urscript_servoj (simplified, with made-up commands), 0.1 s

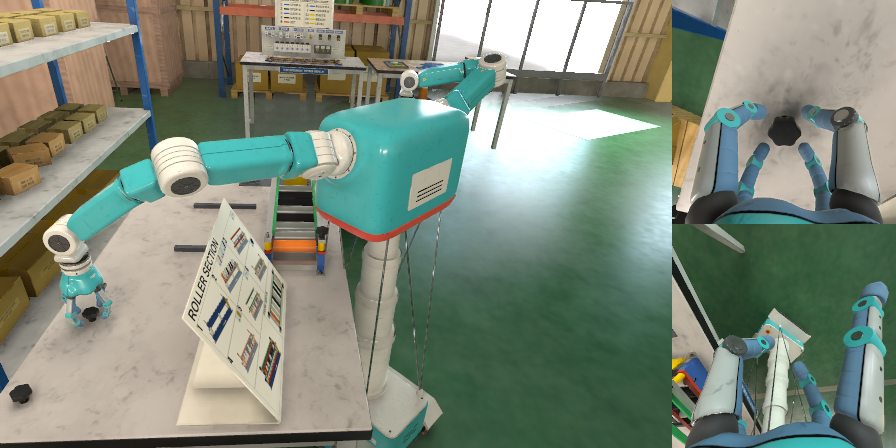R joints 53 117 -52 136 -72 75 43, 273 -422 1067, 1 1 -100, -99 12 -1, 32, tips 0 -23 123, 92 0 112, 0 23 123, -94 0 111. L joints 51 94 -104 55 -42 53 -103, 269 773 875, 1 0 -100, 55 -84 0, 54, tips 0 33 123, 34 0 123, 0 -34 123, -33 0 123. Torso joints 496. Base. Camera -653 960 1586, 58 -65 -49, -72 -69 6
right: servoj([0.9243, 2.0362, -0.9118, 2.3742, -1.2525, 1.3102, 0.7531])
right: rq_move(191)
right: set_thumb([0.000, -0.023, 0.123])
right: set_index([0.092, 0.000, 0.112])
right: set_middle([0.000, 0.023, 0.123])
right: set_ring([-0.094, 0.000, 0.111])
left: servoj([0.8838, 1.6409, -1.8236, 0.9610, -0.7303, 0.9300, -1.7919])
left: rq_move(147)
left: set_thumb([0.000, 0.033, 0.123])
left: set_index([0.034, 0.000, 0.123])
left: set_middle([0.000, -0.034, 0.123])
left: set_ring([-0.033, 0.000, 0.123])
set_torso([0.496])
set_base([0.000, 0.000, 0.0000])

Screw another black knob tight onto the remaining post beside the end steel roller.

right: rq_move(190)
right: set_thumb([0.000, -0.022, 0.123])
right: set_index([0.096, 0.000, 0.108])
right: set_ring([-0.097, 0.000, 0.108])
left: servoj([0.8784, 1.6388, -1.8229, 0.9620, -0.7287, 0.9234, -1.7931])
left: rq_move(146)
left: set_ring([-0.034, 0.000, 0.123])
set_base([0.000, 0.000, 0.0004])
